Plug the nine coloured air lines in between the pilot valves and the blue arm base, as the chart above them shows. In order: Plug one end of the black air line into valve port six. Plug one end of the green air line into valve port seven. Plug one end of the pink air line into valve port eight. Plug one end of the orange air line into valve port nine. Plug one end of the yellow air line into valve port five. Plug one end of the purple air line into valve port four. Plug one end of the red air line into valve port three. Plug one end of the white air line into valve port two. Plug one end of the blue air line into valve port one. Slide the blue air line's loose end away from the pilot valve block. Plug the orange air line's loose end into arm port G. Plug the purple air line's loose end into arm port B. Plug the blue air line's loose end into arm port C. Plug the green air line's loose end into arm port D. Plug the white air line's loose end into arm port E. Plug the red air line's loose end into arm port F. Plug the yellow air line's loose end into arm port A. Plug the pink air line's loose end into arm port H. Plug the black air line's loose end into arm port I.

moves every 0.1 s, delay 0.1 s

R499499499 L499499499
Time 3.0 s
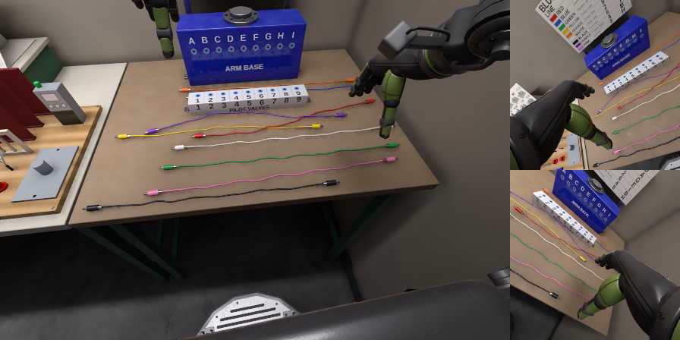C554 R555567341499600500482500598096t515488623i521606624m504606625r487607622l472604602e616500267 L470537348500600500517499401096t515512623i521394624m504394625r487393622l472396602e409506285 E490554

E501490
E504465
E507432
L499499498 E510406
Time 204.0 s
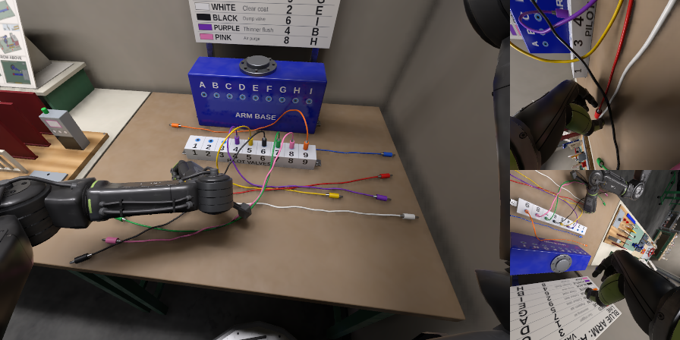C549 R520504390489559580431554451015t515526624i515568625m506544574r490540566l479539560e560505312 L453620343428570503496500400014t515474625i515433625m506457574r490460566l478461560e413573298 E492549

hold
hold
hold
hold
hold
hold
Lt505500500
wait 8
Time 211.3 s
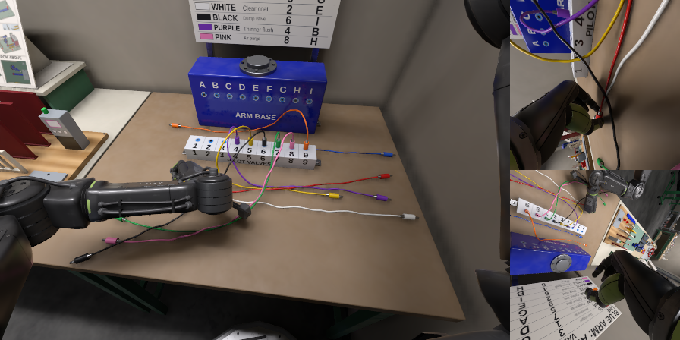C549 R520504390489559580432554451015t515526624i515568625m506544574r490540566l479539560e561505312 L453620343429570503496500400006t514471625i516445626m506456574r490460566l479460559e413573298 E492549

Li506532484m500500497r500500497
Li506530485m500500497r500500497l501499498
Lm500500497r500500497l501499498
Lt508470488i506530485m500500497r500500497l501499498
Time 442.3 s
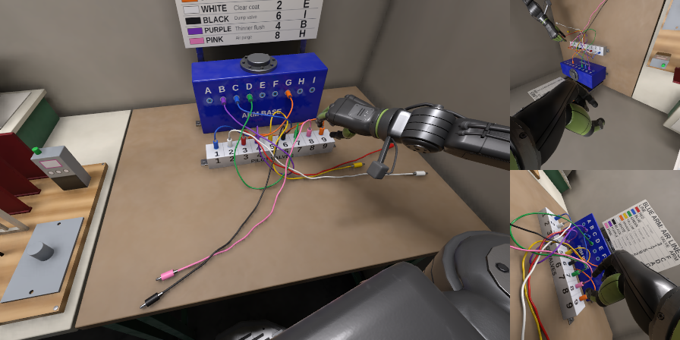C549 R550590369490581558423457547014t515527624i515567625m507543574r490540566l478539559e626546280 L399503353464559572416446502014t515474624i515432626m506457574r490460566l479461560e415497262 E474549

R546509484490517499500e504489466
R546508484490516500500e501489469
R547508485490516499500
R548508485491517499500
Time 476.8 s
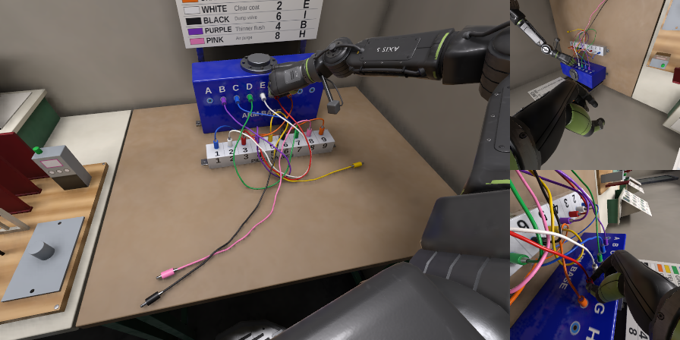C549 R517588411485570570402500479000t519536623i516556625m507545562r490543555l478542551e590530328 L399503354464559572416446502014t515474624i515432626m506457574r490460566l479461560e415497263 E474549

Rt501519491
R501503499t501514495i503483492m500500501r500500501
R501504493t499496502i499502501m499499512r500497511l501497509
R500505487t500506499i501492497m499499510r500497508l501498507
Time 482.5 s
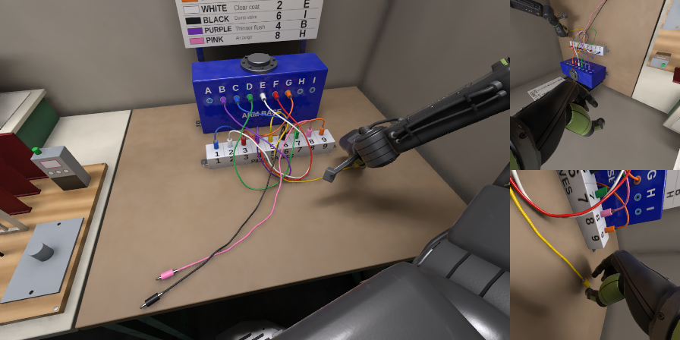C549 R574615367555581519469500595014t515526624i515567625m506544575r490540566l479539559e597514315 L399503353464559572416446502014t515474624i515432626m506457574r490460566l479461560e415497262 E474549

R498506498504499489500e482512520
R499504499502500494500
R500502499501500498500
R500501499
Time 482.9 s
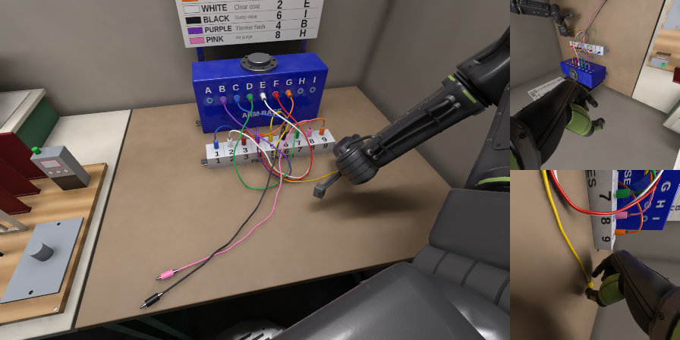C549 R574618367568570523468500595014t515526624i515567625m506544575r490540566l479539559e590519323 L399503353464559572416446502014t515474624i515432626m506457574r490460566l479461560e416497262 E474549

R500502498
R500504499
R500505499
hold
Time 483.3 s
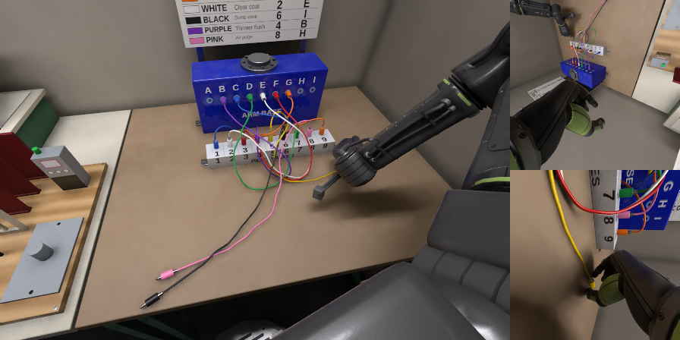C549 R574620367568569524468500595014t515526624i515567625m506544575r490540566l479539559e590521324 L399503353464559572416446502014t515474624i515432626m506457574r490460566l479461560e415497262 E474549

R500503498
Ri500502500
Rt502500500
hold
R500501499i500502501
R500499499t502505501i500498501
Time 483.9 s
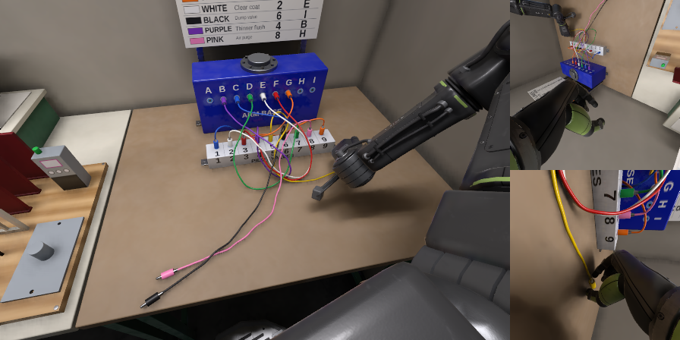C549 R574620367568569524468499595014t514526624i515567625m506544575r490540566l479539559e590522325 L399503354464559572416446502014t515474624i515432626m506457574r490460566l479461560e416497263 E474549

Ri500497500
R501499498t501505500i501495500
Rt501507500i501494500
Rt501507499
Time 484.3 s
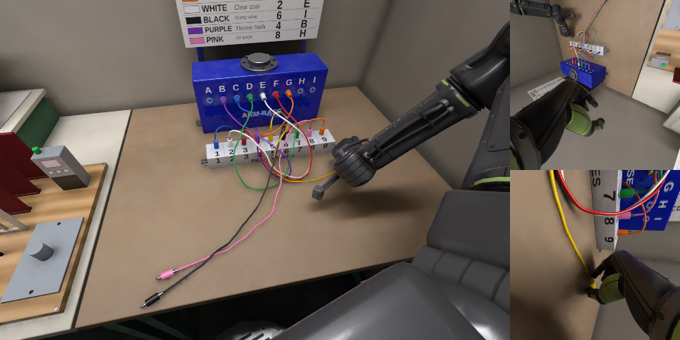C549 R574620367568569524468500595010t514529625i515564625m506544574r490540566l479539559e590521324 L399503354464559572416446502014t515474624i515432626m506457574r490460566l479461560e416497263 E474549

Ri501494500
R500500498t501506500i501493500
Rt501504499i501493498
Rt502514495i503484494m500500497r500500498l500500498
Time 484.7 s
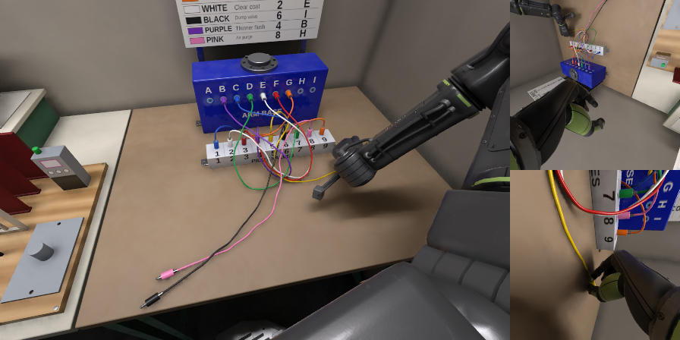C549 R574619367568569524468499595002t515535625i515561627m506544574r490540566l479539559e590521324 L399503353464559572416446502014t515474624i515432626m506457574r490460566l479461560e416497262 E474549

Rt503524489i505475488r500500497
Rt503528487i505472486m500500497l501500497
Rm500500497r500500497
Rm500500497r500500497l501500498
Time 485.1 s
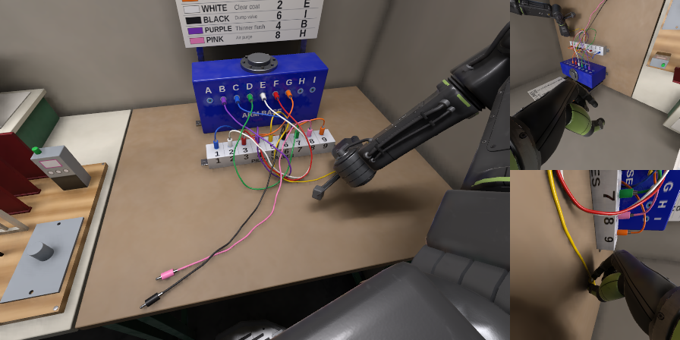C549 R574620367568569524468499595000t515537624i516559626m506544572r490540564l479539557e590521324 L399503353464559572416446502014t515474624i515432626m506457574r490460566l479461560e416497262 E474549

Ri505472487m500500497l500500498
Rm500500497r500500497l500500498
R500500498
R501495498m500500497r500501497l500501498
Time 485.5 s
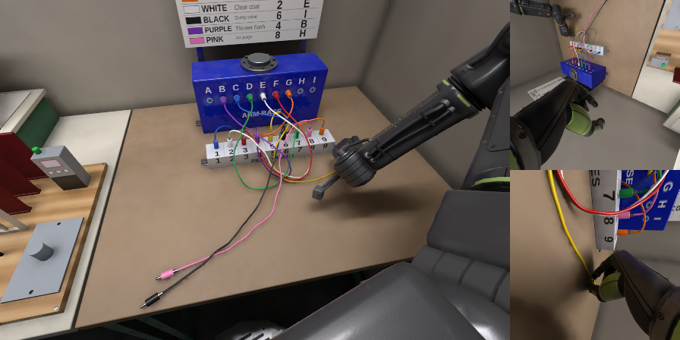C549 R574620367568569524468499595000t515537624i516559626m506544568r490540561l479540555e590521324 L399503353464559572416446502014t515474624i515432626m506457574r490460566l479461560e416497262 E474549

R500490498
R498480499t503519492i504478491m500500497r500501498l500501498
R495472498500498500500t502511496i502486495m500500497r500501498l500501498e499477488
R488466497500495500500e497471485
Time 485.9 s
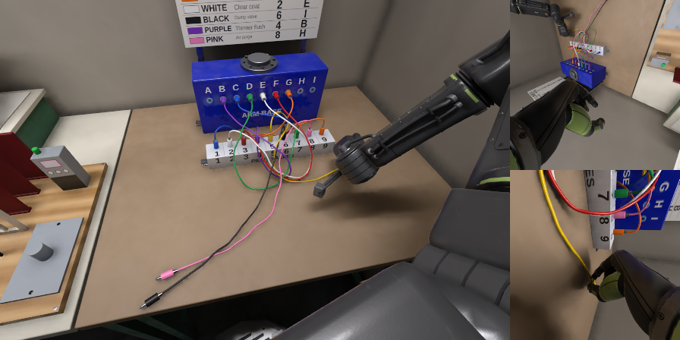C549 R574616367568570523468500595000t515537624i516559626m506545565r490541558l479541552e591518322 L399503353464559572416446502014t515474624i515432626m506457574r490460566l479461560e415497262 E474549

R480462496500491500500m500501498r499501499l500501499e496470482
R473461496500488499500r499501499e503475480
R468461496500486499500e507481479
R463465497500484500500e503484483
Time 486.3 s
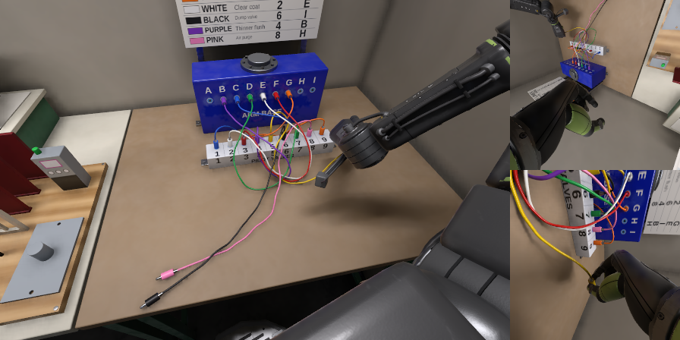C549 R566601366565569532456500590001t515536624i516559626m506545562r490542556l478542551e591506314 L399503353464559572416446502014t515474624i515432626m506457574r490460566l479461560e415497262 E474549

R459470499500483500500e502491489
R455476501500482500500e499496497
R453480502500482500500e499502503
R454481502500483500500t502514496i503485495r500501500e495499505
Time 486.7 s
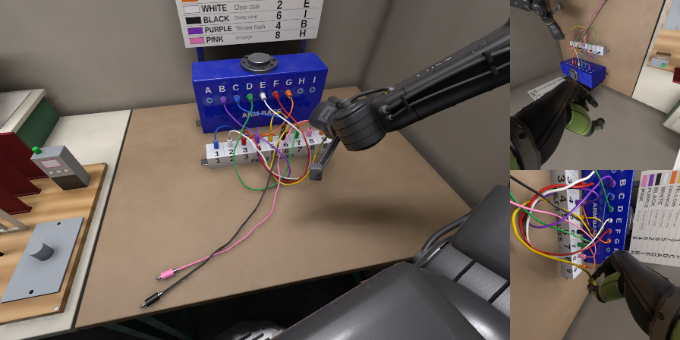C549 R548588366555569547435500576001t515536624i516559626m506546562r490542556l478542551e592501309 L399503354464559572416446502014t515474624i515432626m506457574r490460566l479461560e416497263 E474549

R457483502500484501500e494500505
R467486501500487501500t501513496i502486495e498503505
R479491500500491500500t502516495i502484494e500504504
R490495500t502514495i502486495e500502502
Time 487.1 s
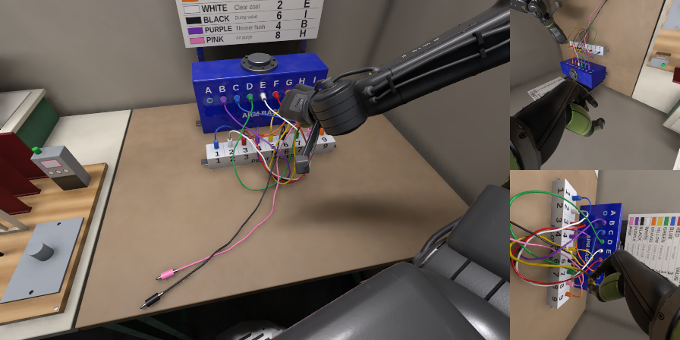C549 R531581368543569558420500559001t515536624i516559626m506546562r490543556l478542551e590502311 L399503353464560572416446502014t515474624i515432626m506457574r490460566l479461560e416497262 E474549

Re500501501
R500499499500500501500
Rt502513496
hold
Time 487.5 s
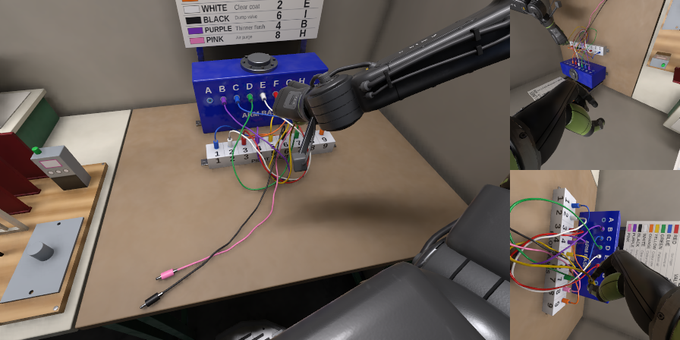C549 R528580368541569559417500556001t515536624i517559626m506546562r490543556l478542551e590502312 L399503353464559572416446502014t515474624i515432626m506457574r490460566l479461560e416497262 E474549

hold
B500500507
B500500521
B500500539
